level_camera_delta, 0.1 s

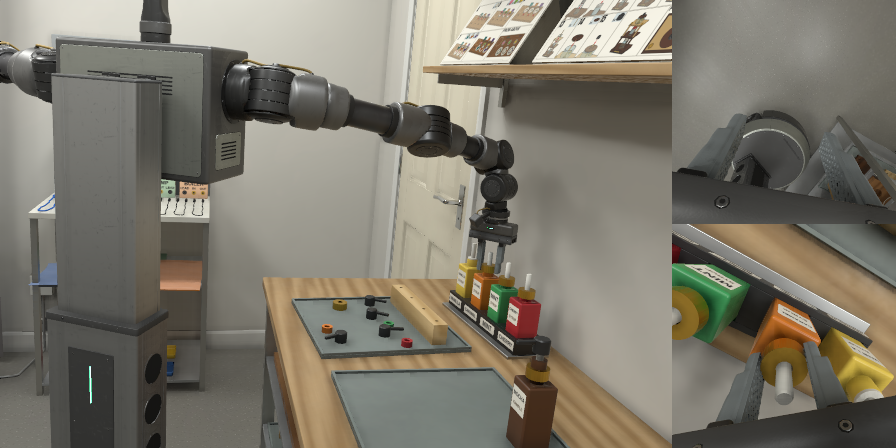R 428 445 1571, 0 100 0, -83 0 56, 36. L -739 364 1880, 0 100 0, 89 0 47, 68. Base. Camera 598, 2 22 97, 100 -7 0

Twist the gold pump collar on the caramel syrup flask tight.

R500500501500562500490 L500500500500500500500 B500500500
